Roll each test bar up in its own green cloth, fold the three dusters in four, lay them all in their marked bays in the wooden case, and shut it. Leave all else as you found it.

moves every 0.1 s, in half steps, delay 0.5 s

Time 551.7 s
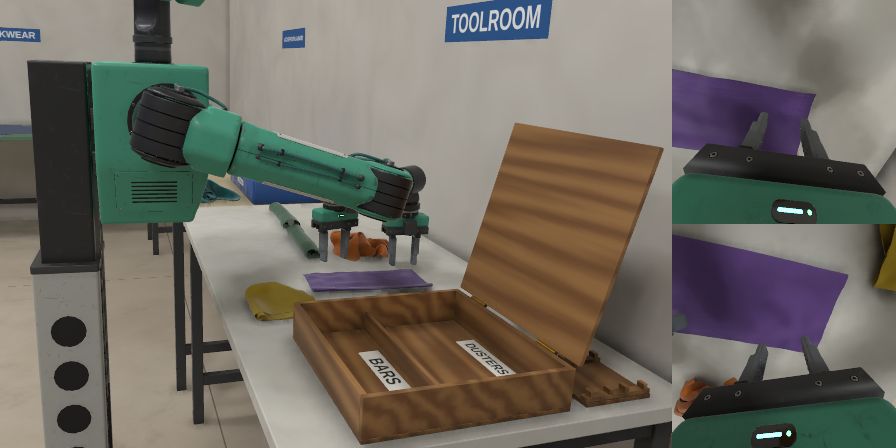C514 R497624638500600500416499446050e517561547 L542630647500600500597501525047e464571698

R502504498500510500500
hold
R498498498
hold
hold
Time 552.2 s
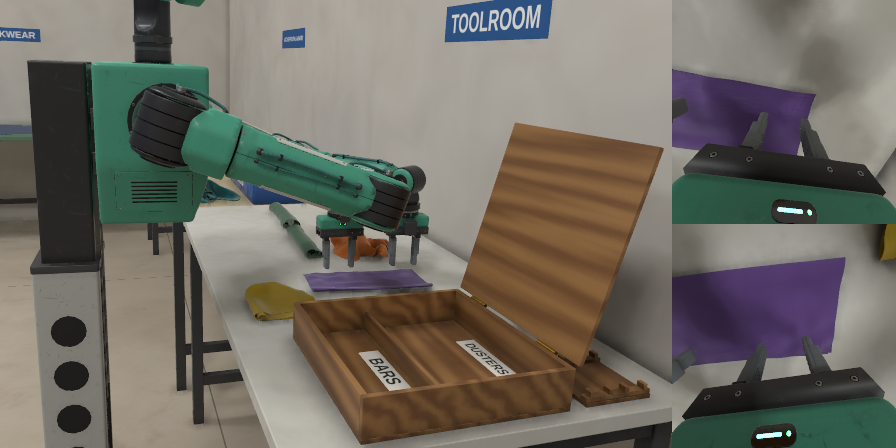C514 R500629637500600500404500471053e516566545 L542630648499600500597501525047e464571698

hold
L500500498
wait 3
R498508498 L498508496
R498516498 L498516496
R498520498 L498520498
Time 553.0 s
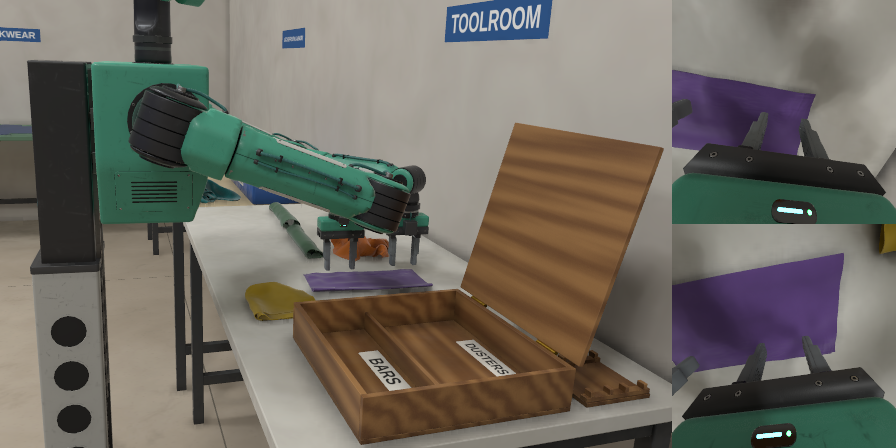C514 R500630637500600500403500476053e516566545 L542630648499600500597501525047e464571698

R500518498 L500520500
R500514498e500500500 L500516498
R498510498 L500510498
R498506498 L498504498
R498504498 L498502498
hold
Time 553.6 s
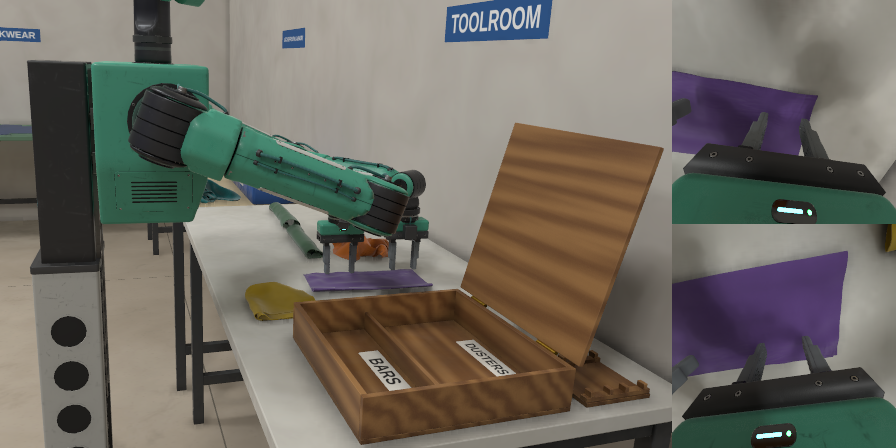C514 R500633637500600500403500475053e515568545 L542633647499600500597501525047e463572697

L498500498
hold
hold
hold
B494506500
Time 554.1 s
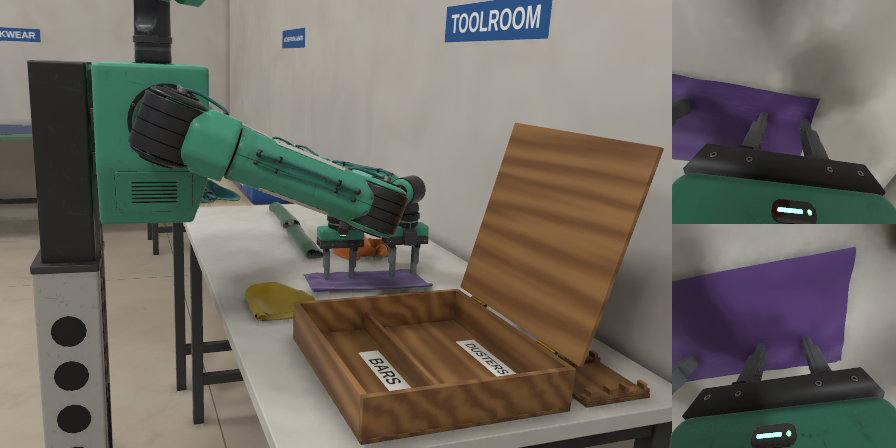C514 R500636637500600500403500476053e515568545 L542636647500600500597501525047e463573696

B484517500
L494496501500500498497 B474528500
L489496507500500498509 B468535500
B467535500
B473529500
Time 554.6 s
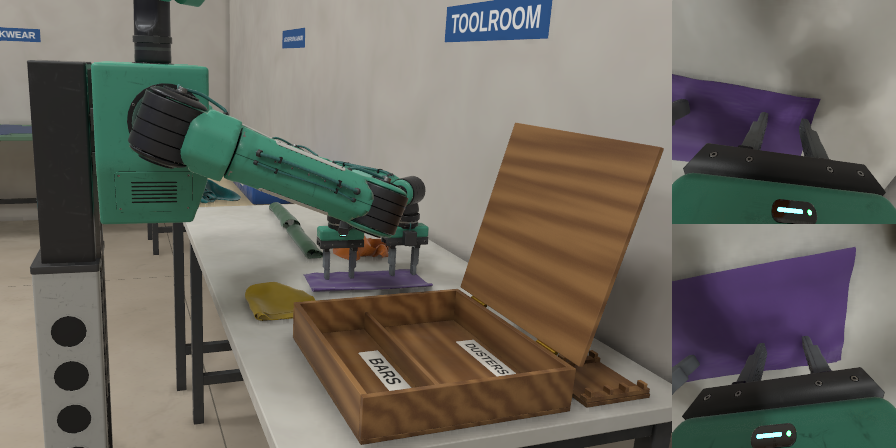C514 R500636637500600500403500475053e515568545 L542636647499600500597501525047e463574696

B484517500
B492506500
B489501500
B476502499
B460505499
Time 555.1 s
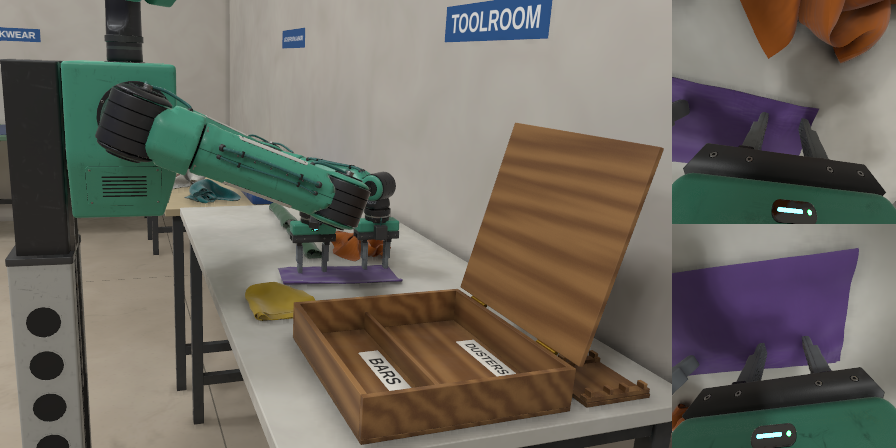C514 R481636648500600500403500475053e498568556 L523636659500600500597500525046e446574707

B449507500
B442508500
B440508500
B441507500
B447506500
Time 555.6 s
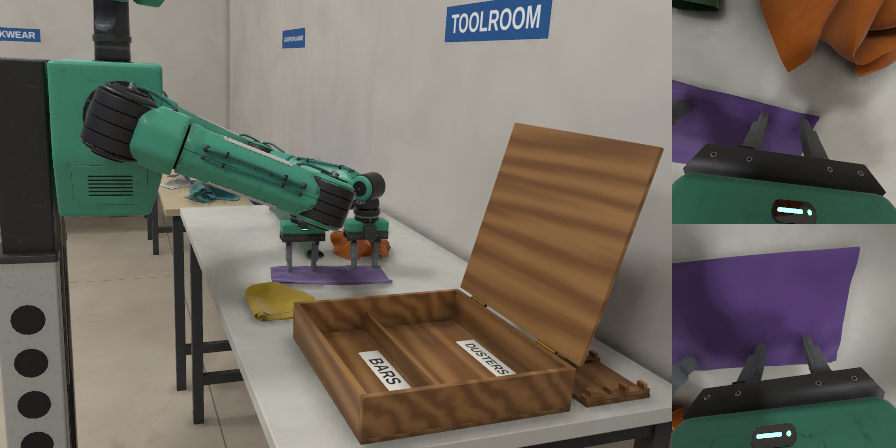C514 R474636648499600500403500476053e488568557 L515637658499600500597501524046e437573708

B456506499
B467505500
B481502500
hold
hold
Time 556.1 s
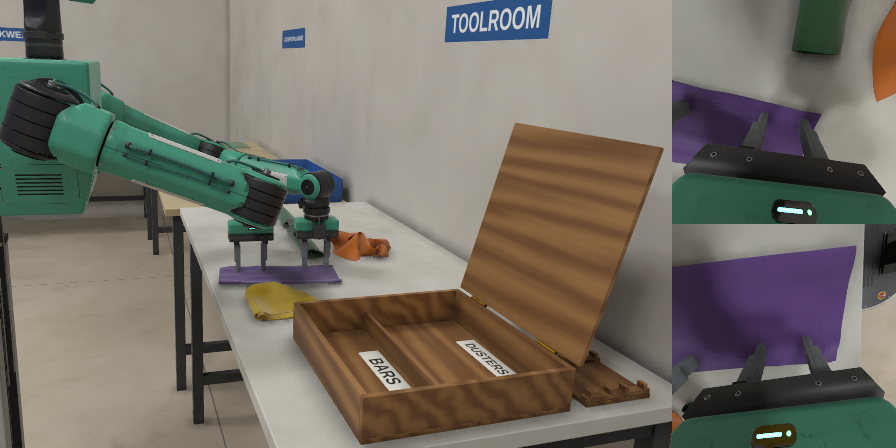C514 R441636644500600500403500476053e458568553 L482636654500600500597500525046e407574704

hold
hold
hold
hold
hold
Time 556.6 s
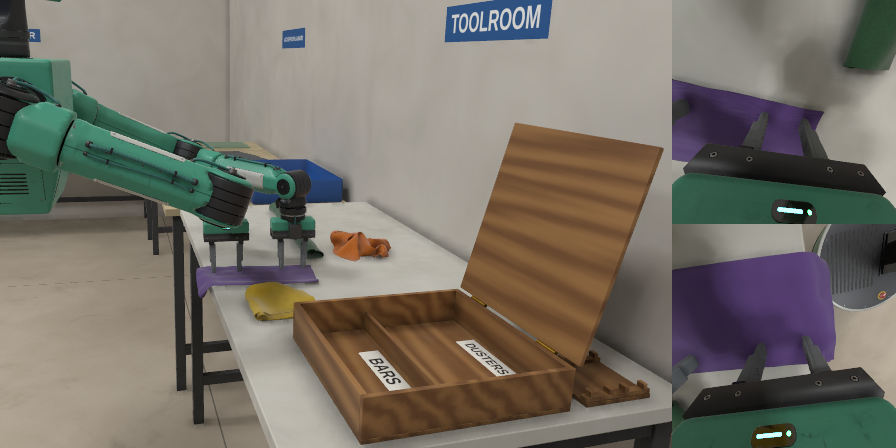C514 R429636642500600500403500476053e443568551 L471636652500600500597500524046e392574701

hold
hold
L496498500
R494500497 L490498505
R488500497 L485498509
R484500497 L479498512
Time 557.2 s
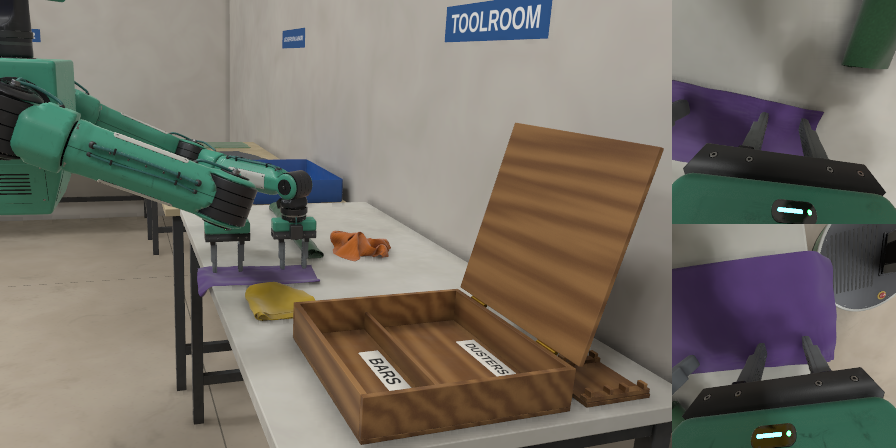C514 R429636642500600500403500476053e444568551 L471636652500600500597500524046e392574702

R482500498 L479498514
R488500497 L487498507
hold
hold
hold
L498498498
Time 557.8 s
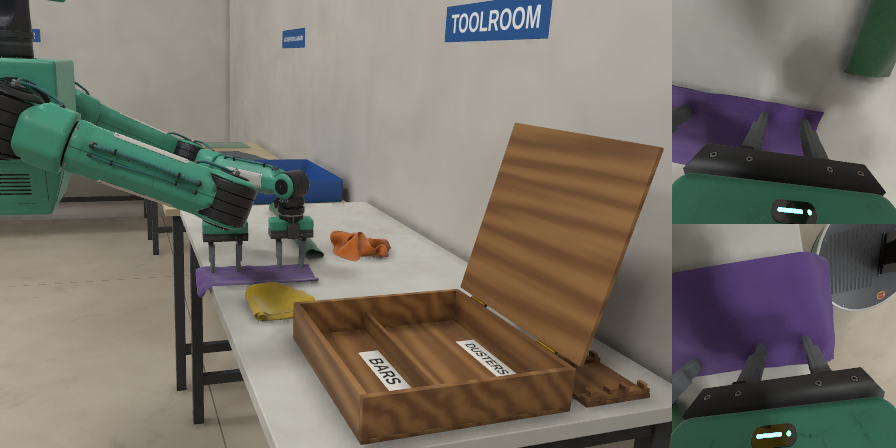C514 R428636642500600500403500476053e443569551 L468636654500600500597500524046e390574704

R498500498 B500503500
B500514500
B501530501
B501544501
B501551502
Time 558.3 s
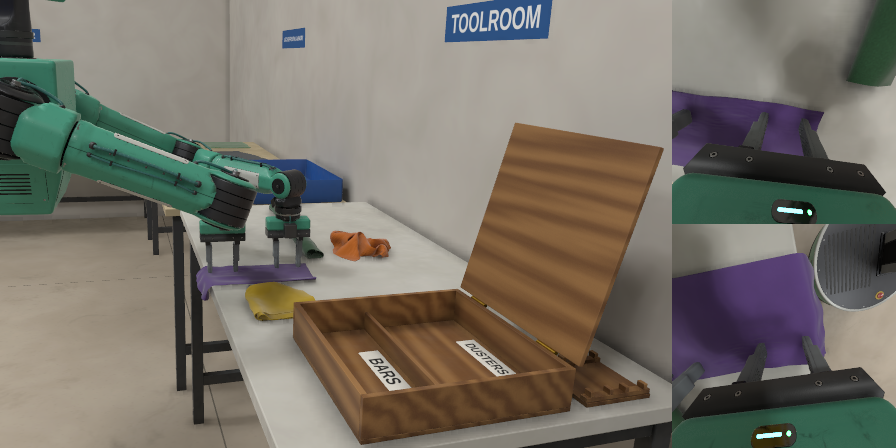C514 R426636641500600500403500476053e443569551 L467636656500600500597500524046e389574706

B501551502
B501543501
B501529500
B501512501
hold
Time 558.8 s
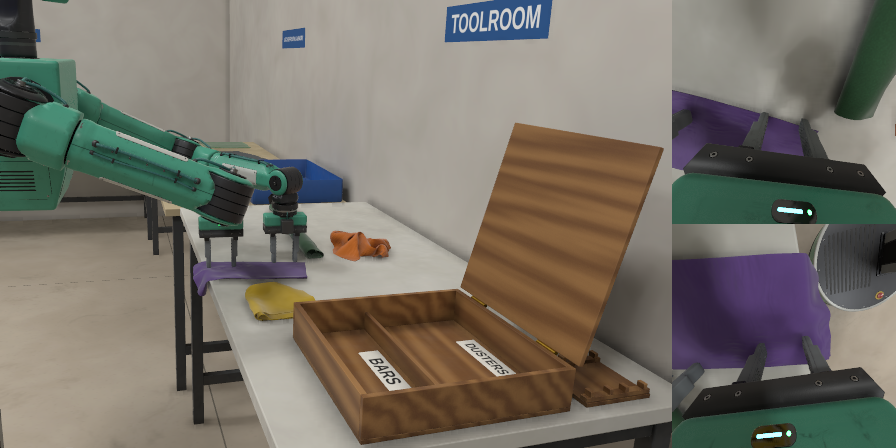C514 R423636655500600500403500476053e440569562 L463637669500600500597500525046e386574717

hold
hold
hold
hold
hold
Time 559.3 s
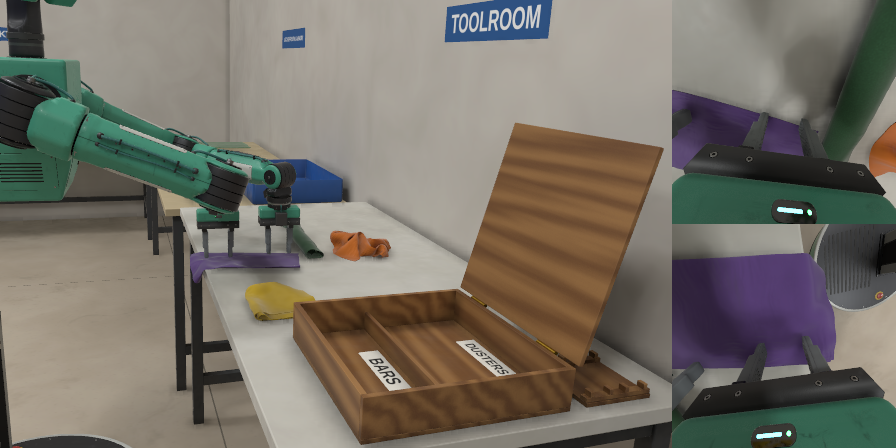C514 R418636672500600500403500475053e436569580 L459637686500600500597500525046e381574735

hold
hold
R500498498
hold
L499488492
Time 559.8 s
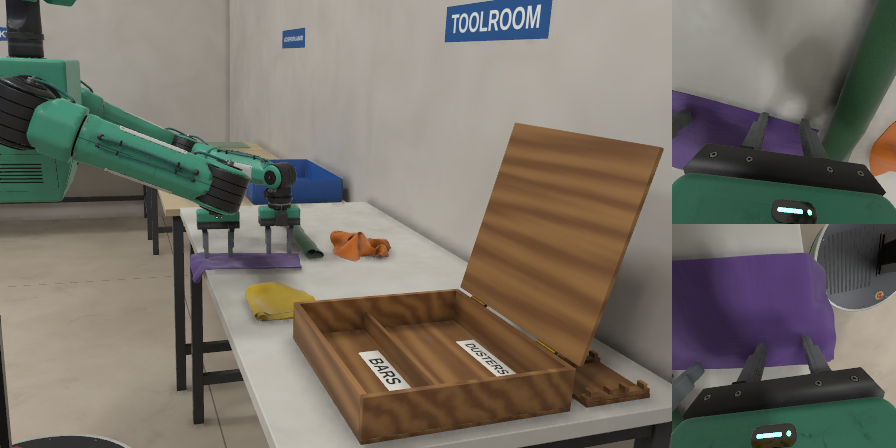C514 R418636671500600500403500475053e436569581 L459637686500600500597500525046e380574735

L499478484
L502480474
L505490467
L507498465
L505500467
L502504478
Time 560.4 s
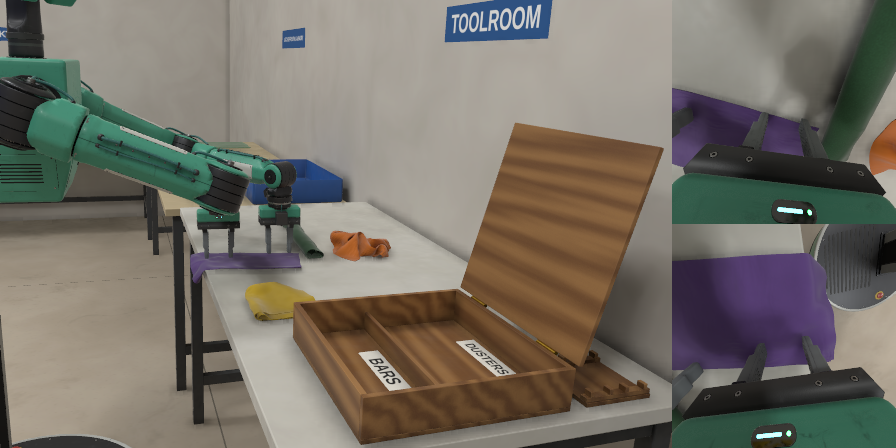C514 R418636671500600500403500475053e436569581 L459635685500600500597500525046e381574735

L501508488
L500508496
hold
hold
hold
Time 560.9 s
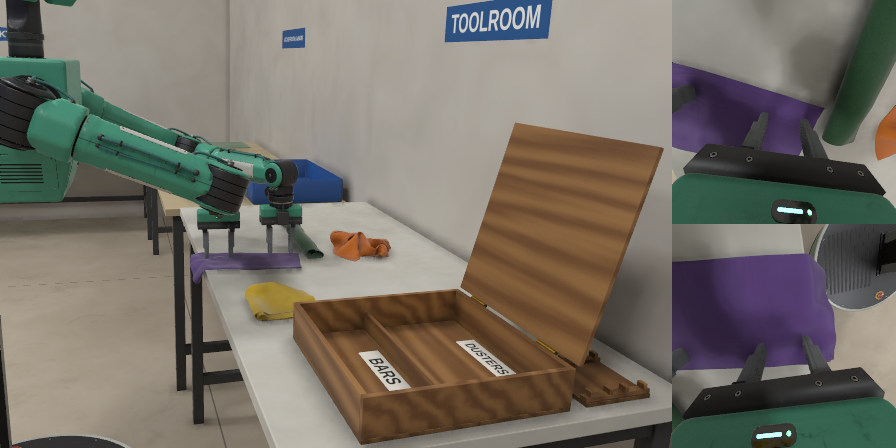C514 R418636671500600500403500475053e436569581 L461634677500600500597500525046e384574731

R498500498 L498502498
L498506498
R498500498 L500508498
L500506498
hold
hold
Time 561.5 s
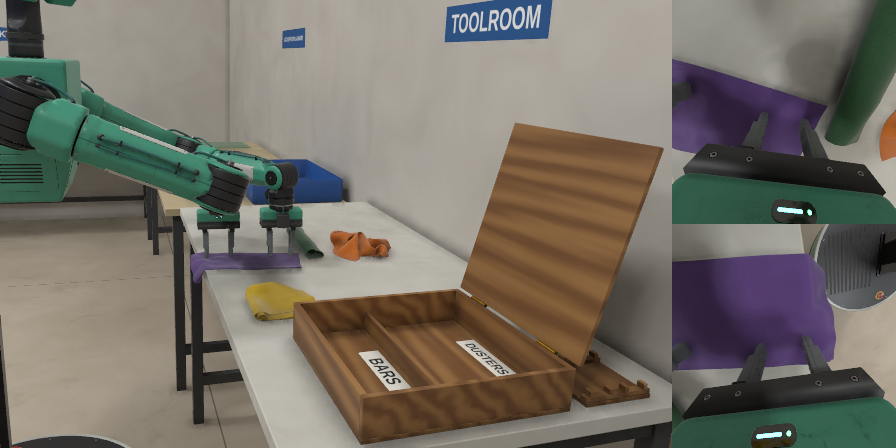C514 R418636671500600500403500475053e436569581 L461635676500600500597500525046e385574730

R498500498500496500500 L496500504500496500500
R498500500500492500500 L495500512500492500500
R496500500500490500500 L494500519500490500500
R496500500500488500500 L492500521500488500500
R496500500500486500500 L492500519500486500500
R498500500500486500500 L492500519500486500500
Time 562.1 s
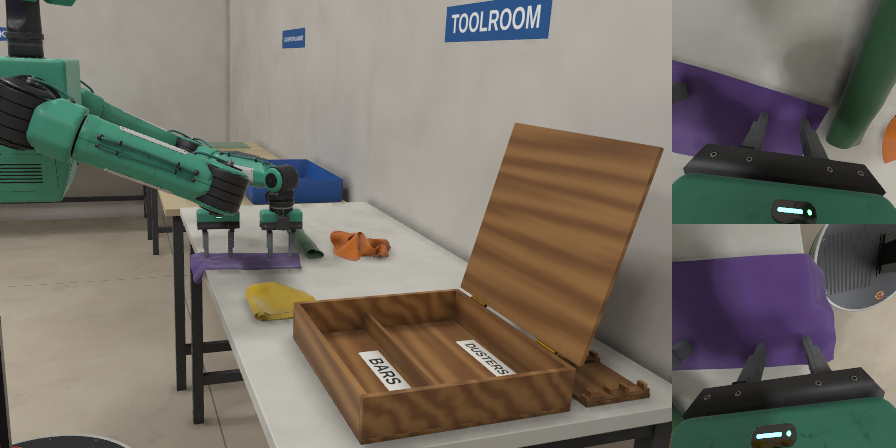C514 R418636671500600500403500475053e436569581 L461637676500600500597500525046e384575729

R498500500500490500500 L493500517500490500500
R498500500500492498500 L495500512500492500500
hold
R500500498500498500500
R500500498
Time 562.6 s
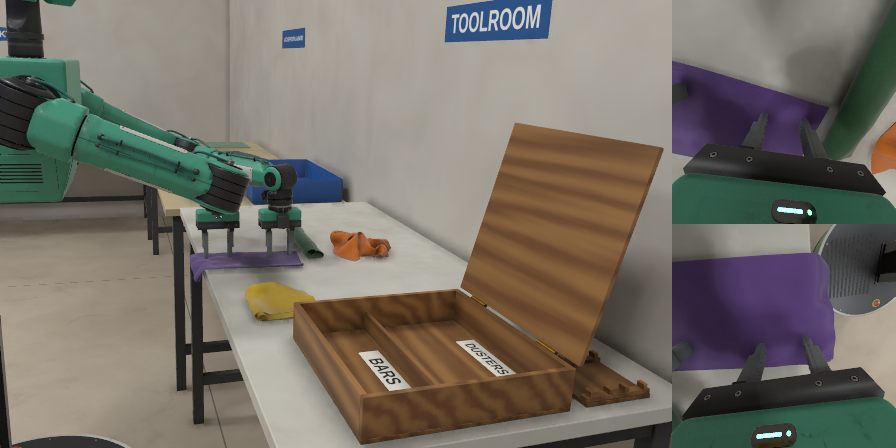C514 R418636672500600500406500466053e436568581 L460637680500600500594500534046e382576732

hold
hold
hold
hold
hold
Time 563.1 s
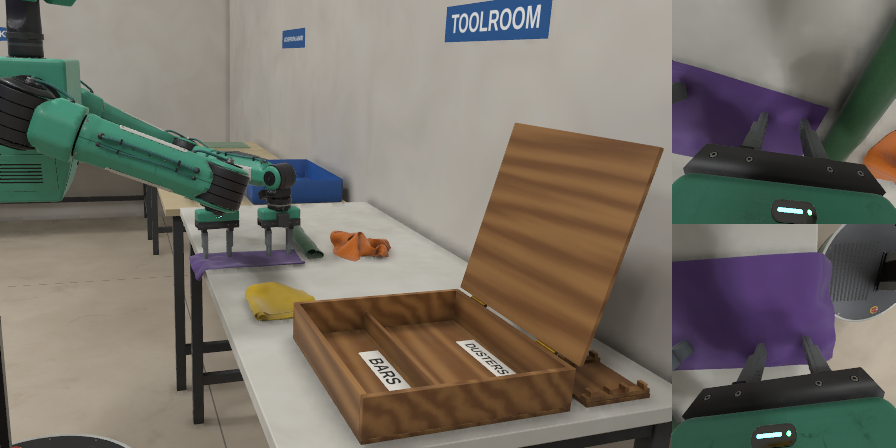C514 R418636672500600500408500460053e436568582 L459637683500600500592500540046e380576734

R501466472 L493462515
R503434444502500498505 L488426527500500500505
R504426433506502495500 L474418522498502496500
R502438434511504493504 L456434506495506492508e470476545
R503446440519506486500 L433448496493508487500
R503454446524506482504 L419456489490510483505
R500466454526508480500 L410468484488514481500
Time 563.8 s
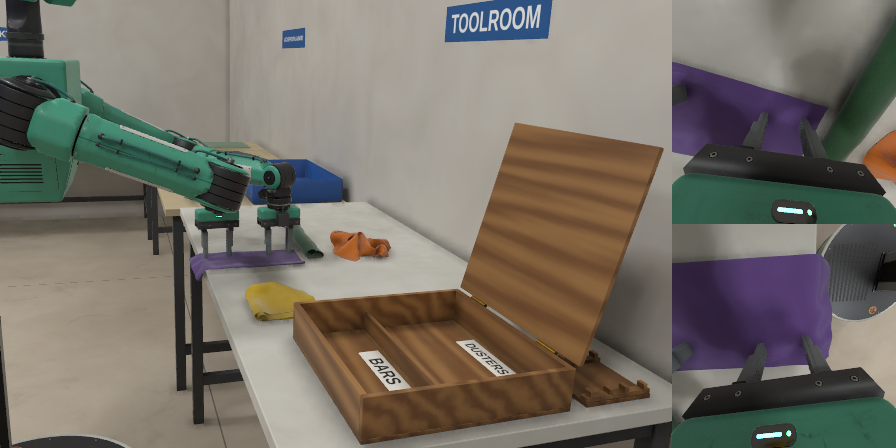C514 R418634670500600500408500460053e437567580 L458634685500600500592500540046e380575735

R497478464526508480504 L416478479488514479504
R492490475518504476500 L426488479496508476500
R490500481512502473503e499502486 L434498480504502474504
R487506485509500471500e498506498 L440502481508500473500
R485510485509500471504e496514502 L442504483510500473504
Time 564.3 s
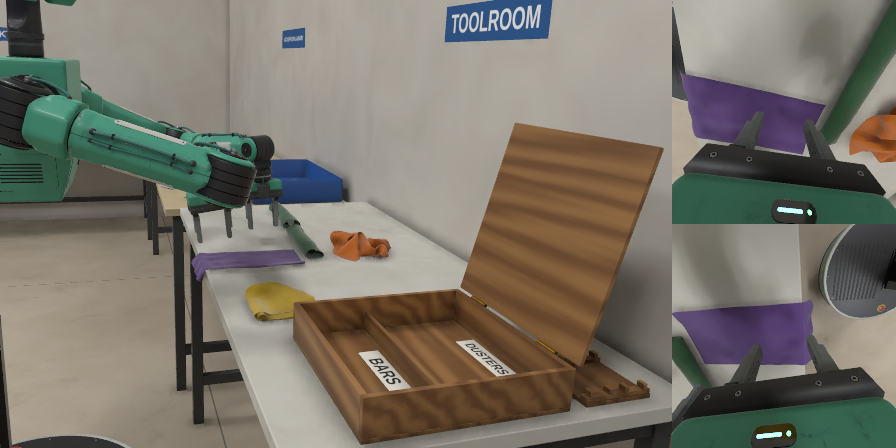C514 R419618654510599513407514465066e442560558 L445618687510599495593493535060e368570749

R483512485509500469500 L444504481509502471500
R481514486509500469503 L446504481509500469504
R481514490509500469500 L448504481509500467500
R481516492509500469500 L450506482509500469504
R479516494509500471500 L456506484509500469500
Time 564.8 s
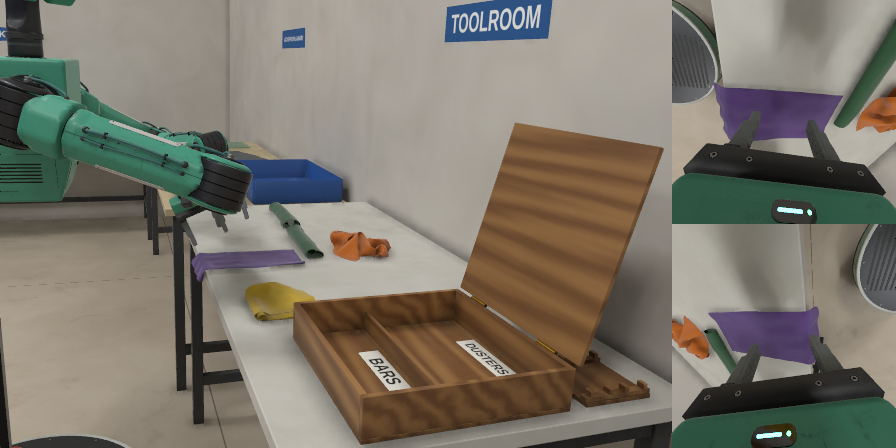C514 R417616647533590529413540472073e442561549 L426615682532595492591472529068e351572759

R480518496509500471500 L461508485511500469500
R480522496509500469500e487530533 L463512485511500469500
R480522496507500469500 L467516485509500469500
R480524498507500471500 L469522485509500469500
R480524498509500471500e474548520 L469528485509500471500e467534485
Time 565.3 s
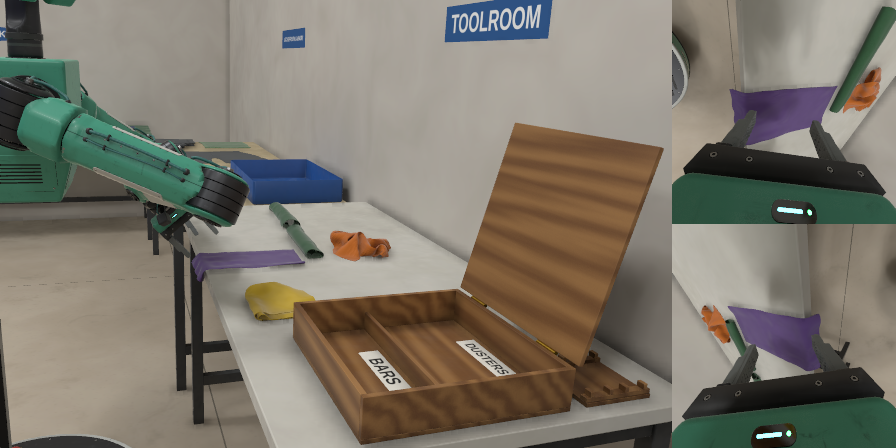C514 R413620644556574536428565477080e439569552 L412616677557582500579445525080e340578760

R482524496509500471500e468558505 L471532485509500471500e468532483
R483522493509500471500e463558495 L475532486509498471500e466532483
R486520495509500471500e465554493 L479530488509498471500e470528483
R488520495507500471500e465550491 L483528491509500471500
R490520497507500471500e465548489 L490524495509500471500
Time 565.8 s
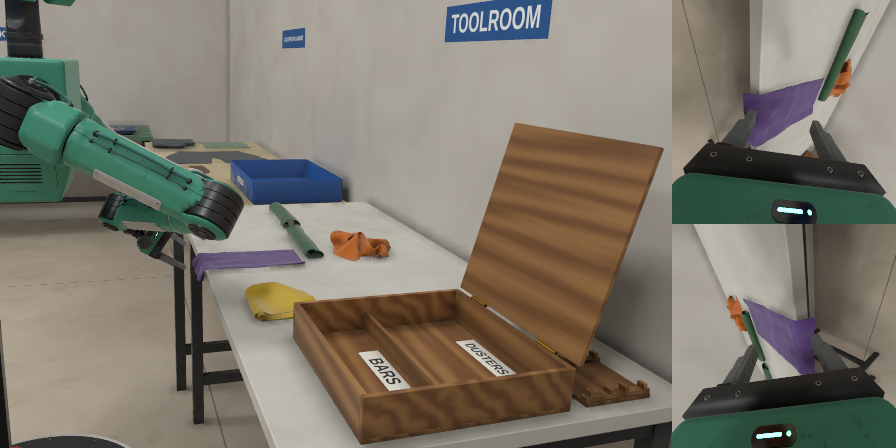C514 R408625644574553541448584483080e435577561 L402621674578562506560423519080e329588758

R490518497509500471500e465546487 L492520497509500471500
R490518495510500473500e465542485 L492520497509500471500
R490516495508500475500e466538483 L494518497509500471500
R492512497506498479500e473530486 L494516497507500471500
R494508497505498484500e481520490 L494514499508500473500
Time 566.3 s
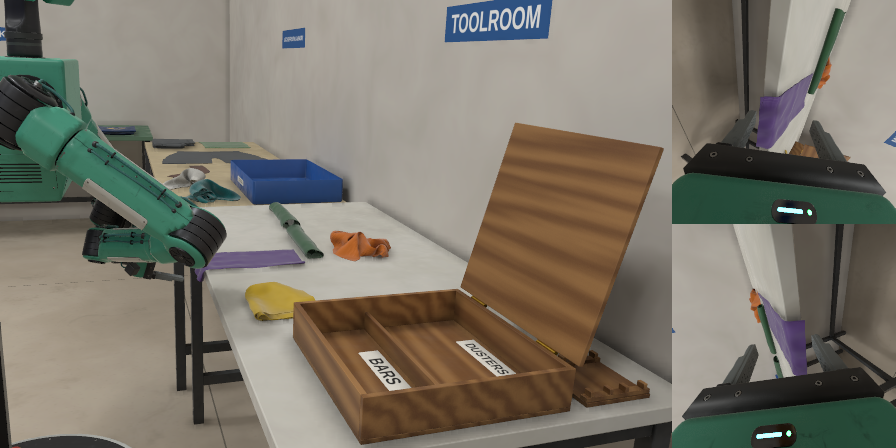C514 R404632643585528545473596491080e426592561 L396629671591539511538408512080e321596753

R498504498503500492500 L494512499506500479500
L496510496505500486500
L498504498503500492500
hold
hold
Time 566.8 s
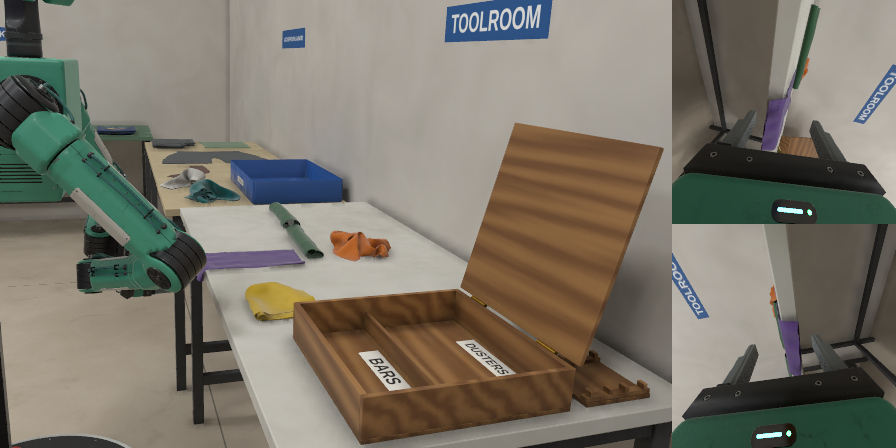C514 R401636642589504546496600499080e417603557 L394635670598512513512401504080e318601749

hold
R508500501500500500497e499500490 L508498501500500500497
R520500504500500500496e498502482 L520498504500500500496
R531500505e498504474 L529500505
R535500507e493506470 L533500505
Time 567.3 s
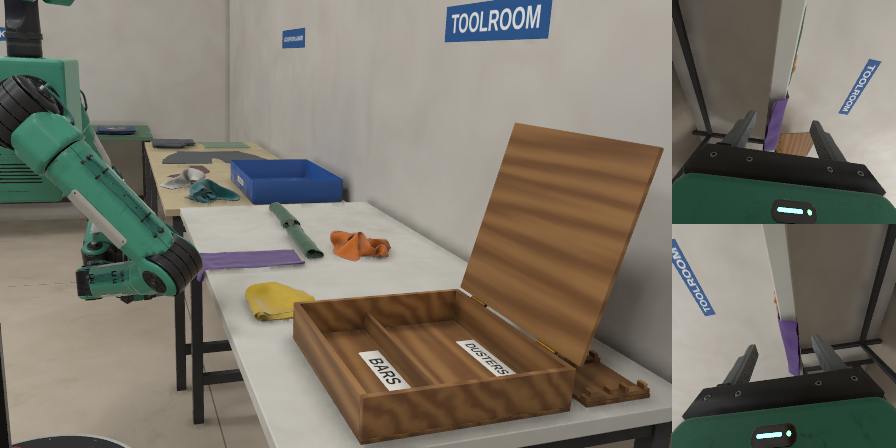C514 R401637642589500546500600500080e416605557 L393637670599500513500400500080e318603747

R535500509e489506469 L533500505
R533500507500500500496e487508471 L531498507500500500496
R525498506e494504482 L525498506
R516498503500500498494 L516498503500500500494
R508496501 L508496501
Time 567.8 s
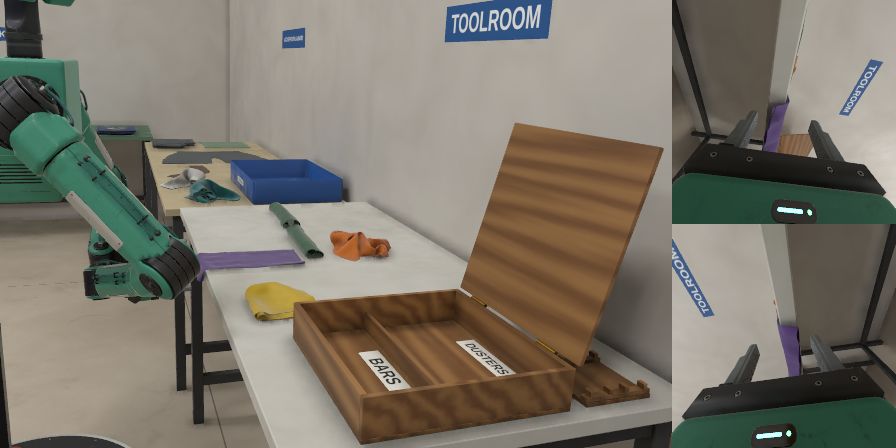C514 R406637644589500546500600500076e415605554 L398637671599500513500400500076e319603747

R504494500500500500494 L504494500500500500494
R500492500 L500492498
R498492498500500500489 L500490498502500500489
R494494497
R488486495502500498488e489506491 L498482498500500496486
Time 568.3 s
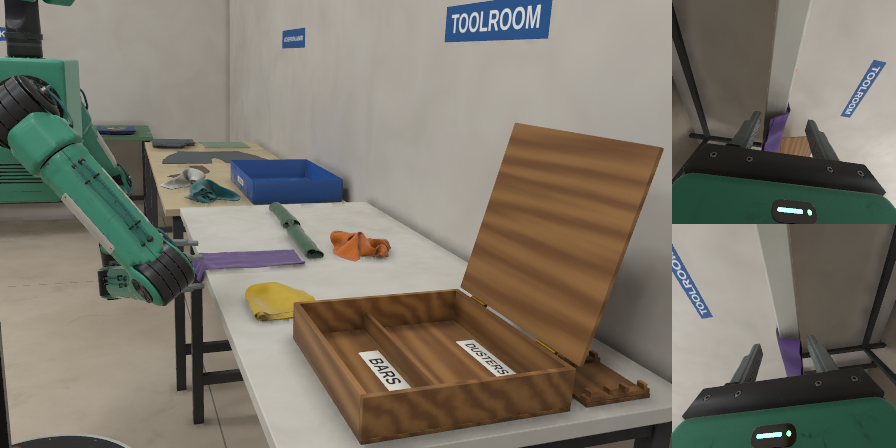C514 R413637646589500546500600500066e413606548 L405637673599500513500400500066e323602747

R481486494 L496480496
R475476492504500496484 L491468495503498492484
R471474491 L488464495
R467460491503500492484 L483454493503498488483
R467458491 L483452493
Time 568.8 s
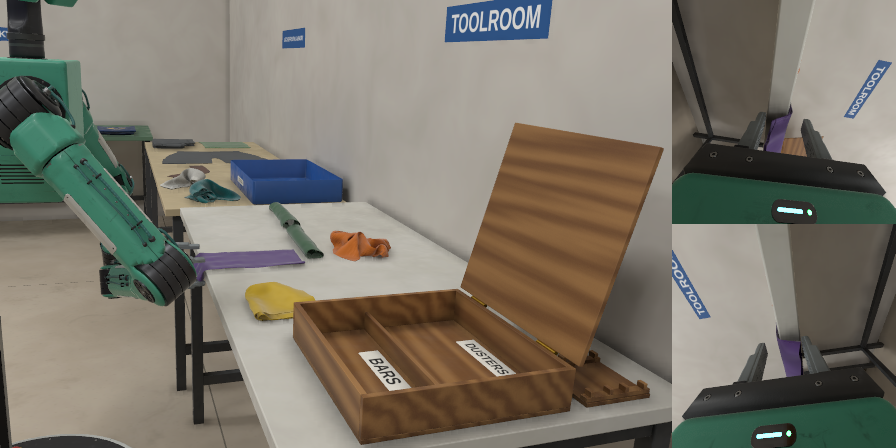C514 R414638646589502546498600499045e414606548 L405639673599503512503400501046e323602747

R467454491505500490490 L483450493505498486481
R469454491505500490490 L485450493
R487492493502500498480 L487490493502500498476 B500500500
R487492493
hold
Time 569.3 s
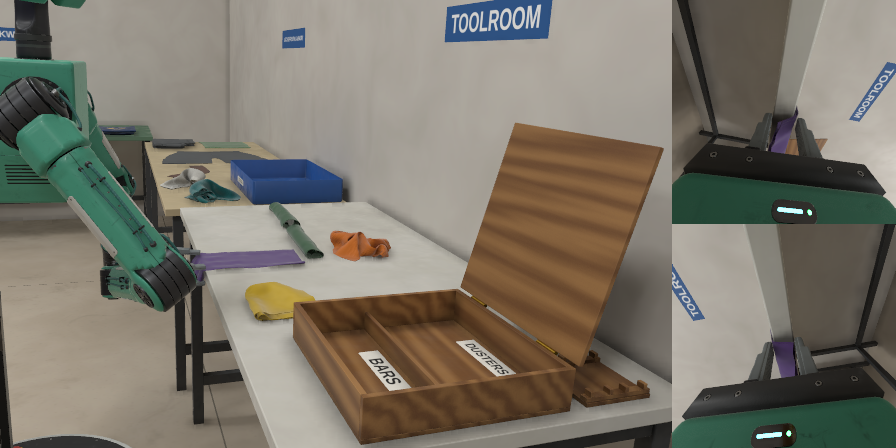C514 R414640646588505546496600497032e412608546 L405640673599507512507400502035e322602748

hold
L487484493
hold
hold
hold
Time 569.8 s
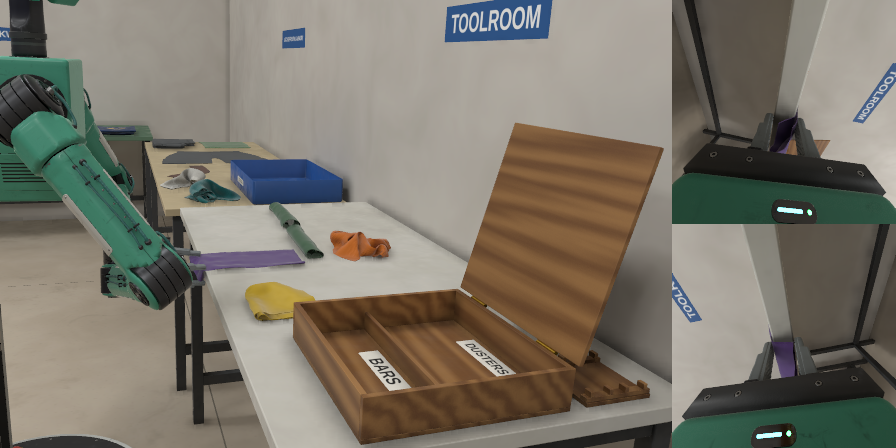C514 R414640646588507547493600498031e412607545 L406641673599509512509400503032e322601748

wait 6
L489484493502500496500
hold
hold
hold
hold
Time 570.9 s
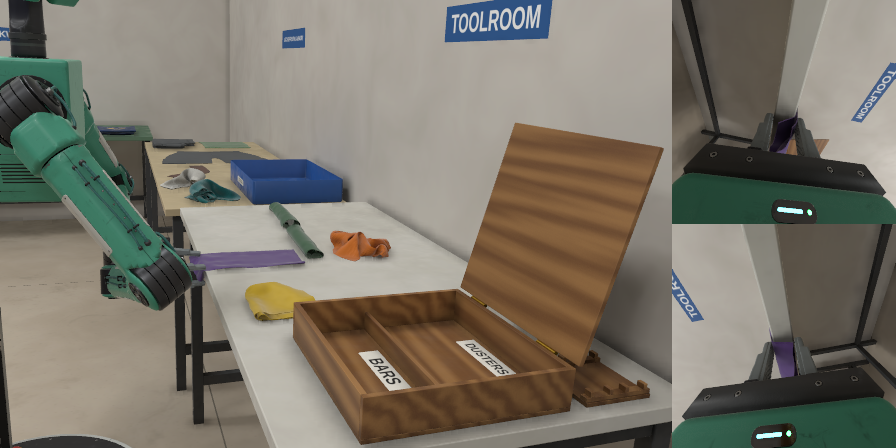C514 R414640646588506547494600498031e412607545 L405641673599508512508400502032e322602748

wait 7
R490488495500500496510 L489484493502500496510
R490488495500500496509 L489484493502500496508
L490492497
hold
R504500500500500500510 L504502502500500500510
hold
L498496498
hold
R496496498500500500504 L498496498502500500504
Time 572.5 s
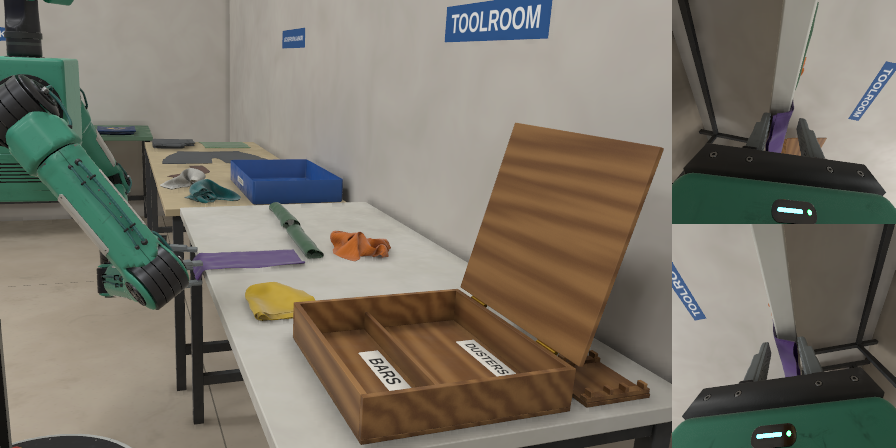C514 R412638645588505547496600498040e412607545 L404638672599507512507400502040e322601748

R496496498500502498500 L496496498502500498500
R492496497500502496504 L492494497501500494504
R488496497501500494500 L488494495501498492500
R484494495503500494504 L486492495503498490504
R486494495503502494500 L486492495503500492500
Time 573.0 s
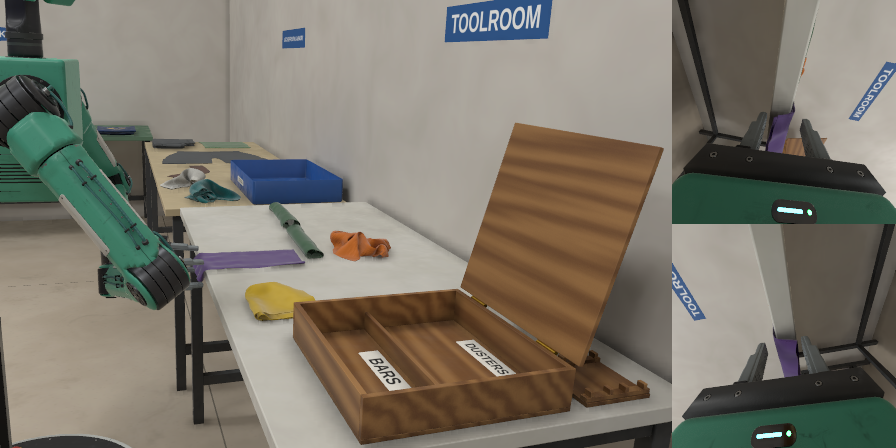C514 R413639645588505547495600498050e412607545 L404639672599507512507400502050e322602748

R488496497501500494500e490510499 L490492497503500494500
R492498499500500496500 L494494497
L496498496500500498500
L498498498
R500498498
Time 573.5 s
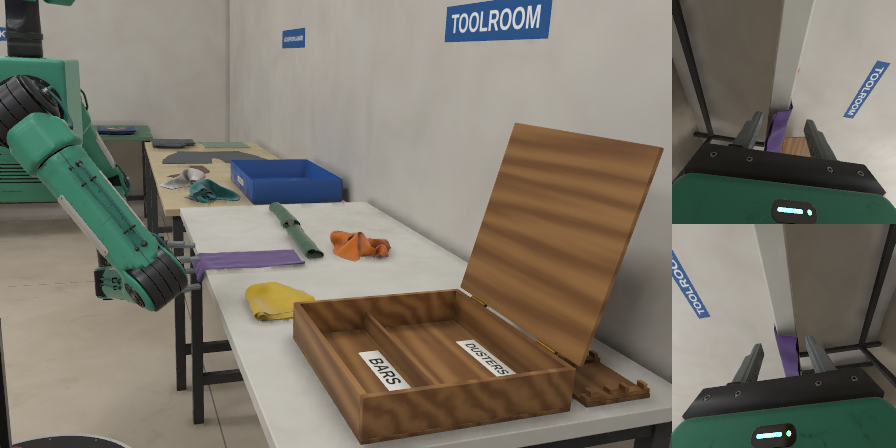C514 R410638645589501546499600499062e411609546 L402638672599501513501400500062e321603747

hold
hold
R502498500 L502498500
R506498501500500502503 L504500502500500502503
R508498501 L506500501
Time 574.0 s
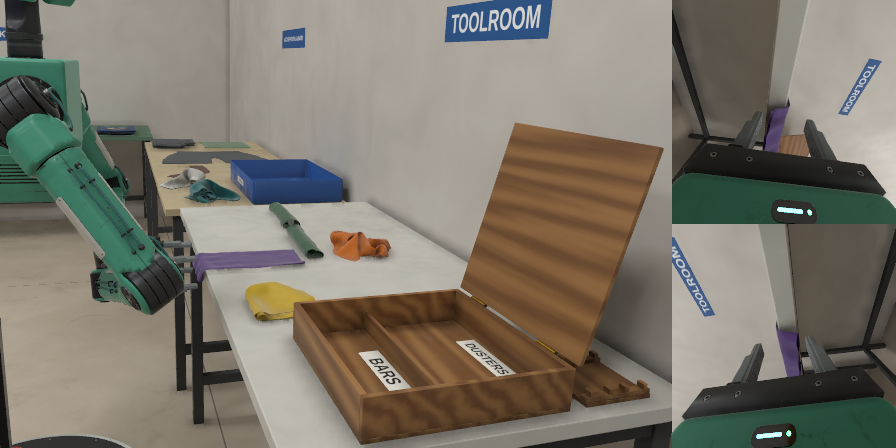C514 R409638645589499546502600500062e409610546 L401637672599498513498400499062e320603746

R508498501 L506500501
R508498501502498502500 L506500501500500502500
R506498501502498502496 L504498502500500502496
R504496500500500500500 L502496500
R500494500500500500492 L500492498500500500495
R500492498500500500500 L500490498e508496503
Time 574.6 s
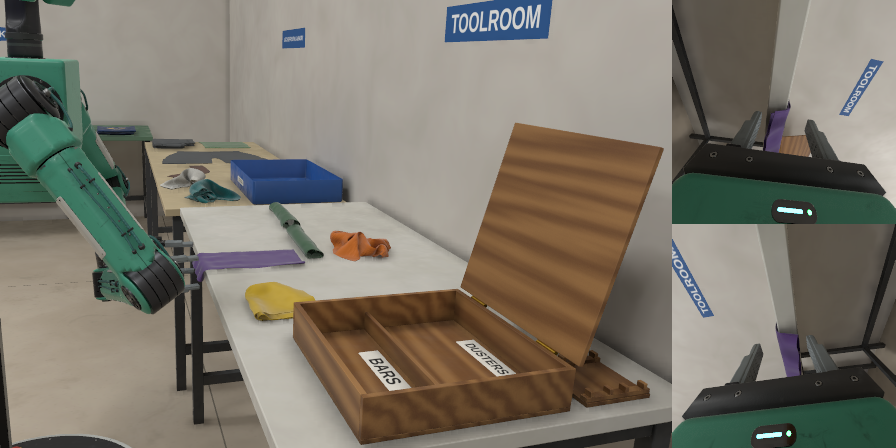C514 R410638645589500546501600500065e409610546 L402638672599499513499400499065e321603747

R500490498500500500491 L500490500500500500491
R496492496
R490494497500500500491 L498496498500500500491
R486494495 L496494498
R486492495500500500489 L494490497500500500489
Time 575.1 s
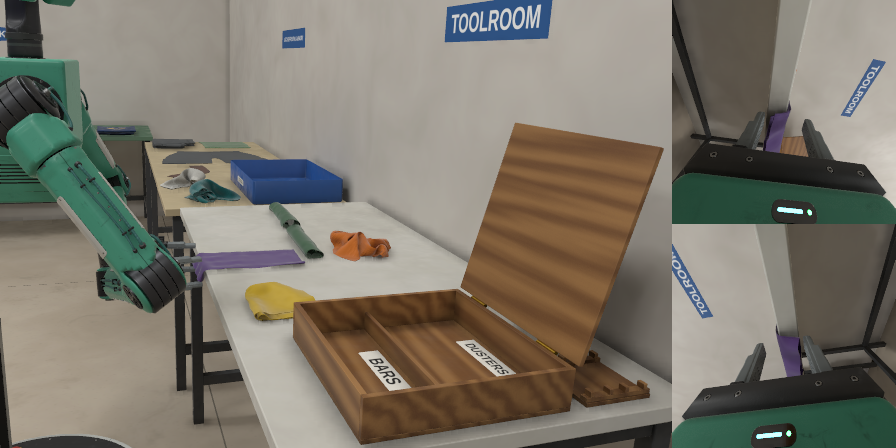C514 R412637646589500546500600500056e410609545 L403637673599500513500400499056e321603747

R488492495 L494490497
R490492497500500500493 L494490497500500500493
R494490499 L494492499
R498490498500500500496 L496492498500500500497
R502494498500500498497 L500494498
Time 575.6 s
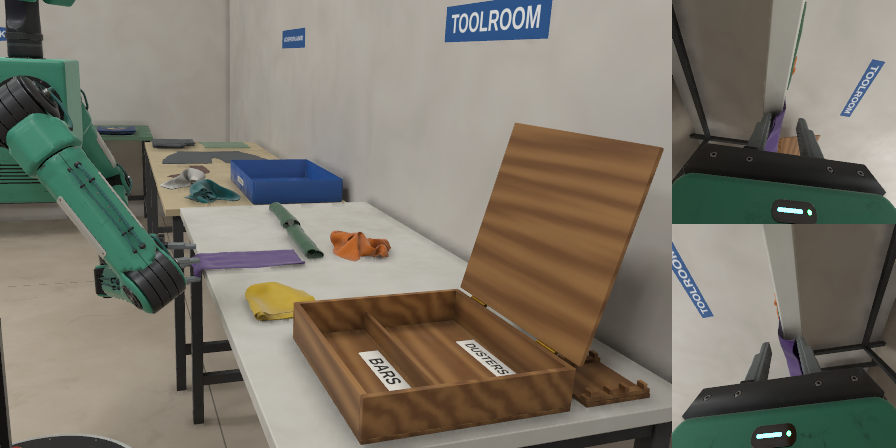C514 R410636645589500546500600500038e410609545 L403636673599500513500400500038e322602748

R504498500500500498497 L502498500
R506500501502500500497 L502500500
R506500501 L502500500
R504498500500500500500
L500498498500500498497
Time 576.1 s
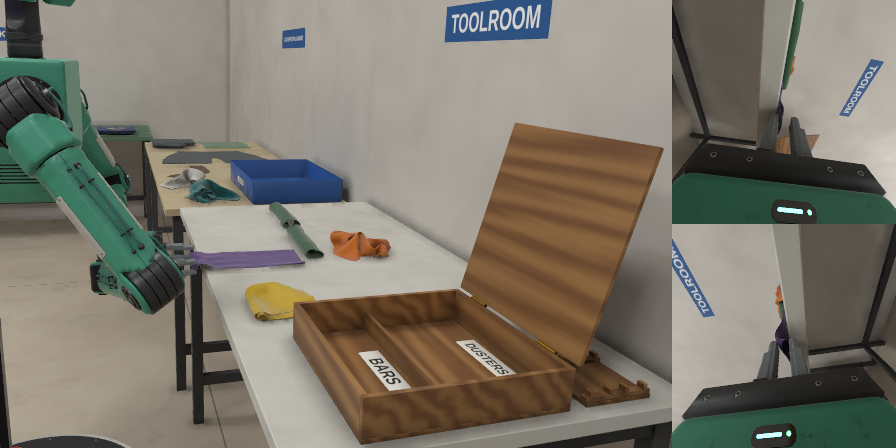C514 R409634645589501546499600500016e410609545 L402634672599500513500400500017e321601748

hold
hold
hold
hold
R496494496500500500505
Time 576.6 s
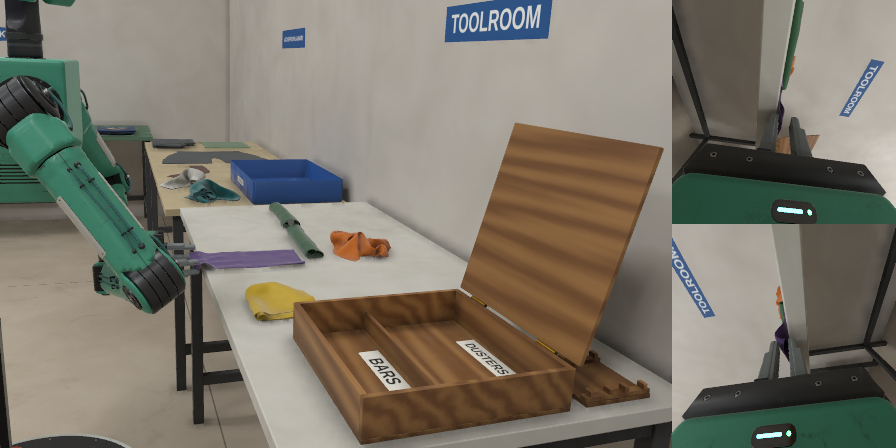C514 R410634645589500546500600500014e410609545 L403634673599500513500400500017e321601748

R491492495500500500509
R490490495e504496502
R490490495
R490490495
R490494495
R490494497
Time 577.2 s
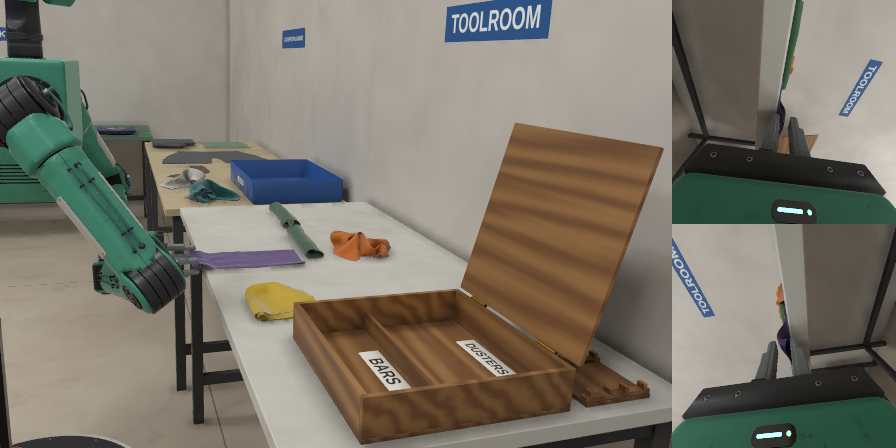C514 R410633645589500546500600500023e410609544 L403634673599499513499400500014e321602748

R492496497e487510491
hold
hold
hold
hold
